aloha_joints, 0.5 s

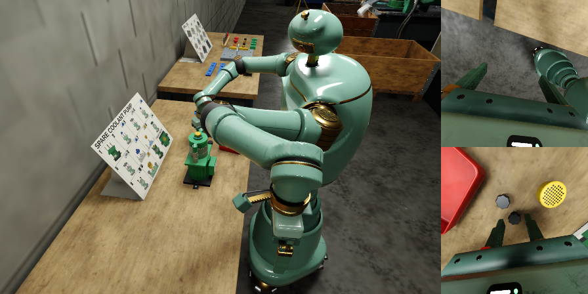R joints 83 38 -100 95 -129 86 84, 484 -188 40, 0 0 -100, 75 66 0, 42. L joints 111 14 68 109 24 129 5, 205 580 360, 0 0 -100, 0 -100 0, 110. Torso joints 317. Base. Camera 299 899 853, 7 -78 -63, -99 -10 2
[1.939, 0.246, 1.184, 1.908, 0.427, 2.259, 0.092, 1.00, 1.443, 0.659, -1.739, 1.653, -2.255, 1.504, 1.459, 0.38, 0.317, 0.000, 0.000, 0.000]

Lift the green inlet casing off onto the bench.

[1.939, 0.246, 1.184, 1.908, 0.427, 2.259, 0.092, 1.00, 1.614, 0.613, -1.660, 1.768, -2.213, 1.736, 1.649, 0.96, 0.317, 0.000, 0.000, 0.000]
